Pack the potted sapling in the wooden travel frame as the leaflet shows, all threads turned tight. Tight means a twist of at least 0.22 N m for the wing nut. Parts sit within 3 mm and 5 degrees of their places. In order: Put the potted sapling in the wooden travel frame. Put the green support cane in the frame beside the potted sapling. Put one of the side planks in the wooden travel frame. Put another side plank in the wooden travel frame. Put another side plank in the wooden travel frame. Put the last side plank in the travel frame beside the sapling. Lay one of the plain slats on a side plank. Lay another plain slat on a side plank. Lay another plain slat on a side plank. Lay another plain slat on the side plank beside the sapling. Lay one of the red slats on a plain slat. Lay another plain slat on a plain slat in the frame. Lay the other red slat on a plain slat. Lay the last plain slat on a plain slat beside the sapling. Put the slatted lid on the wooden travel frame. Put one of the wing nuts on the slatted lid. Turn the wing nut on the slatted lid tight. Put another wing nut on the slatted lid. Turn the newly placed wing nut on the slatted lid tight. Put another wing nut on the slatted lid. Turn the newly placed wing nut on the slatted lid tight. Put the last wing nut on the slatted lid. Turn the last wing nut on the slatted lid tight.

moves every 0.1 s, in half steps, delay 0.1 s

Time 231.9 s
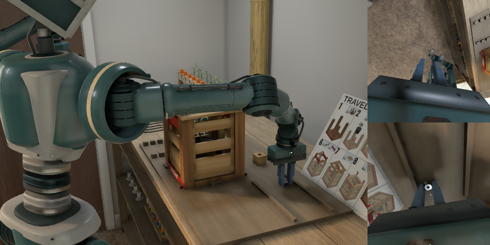C519 R575654536501600501405501468016e542565478 L383579610501600500594499466022e318555588

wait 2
R500498500
R500482500
R500460500500498500500
R496434501500488500500e503462486
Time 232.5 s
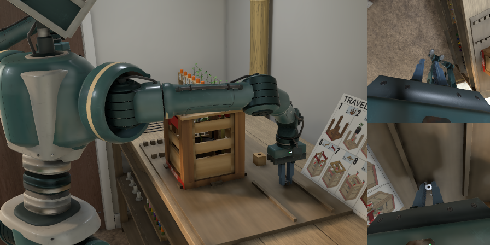C519 R575651536501600501405501468016e542563477 L383579610501600499594499466022e318556588

R488420498500476500500
R482412498500470500500
R474414495499466502500
R468416495497462501500
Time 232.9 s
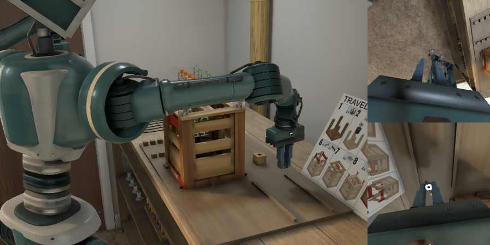C519 R572634536501600502413502452016e542553470 L383579610501600499594499466022e318555588

R460420494498458499500e497462473
R453422494500454500500
R449426495499450502500
R444430495499448502500
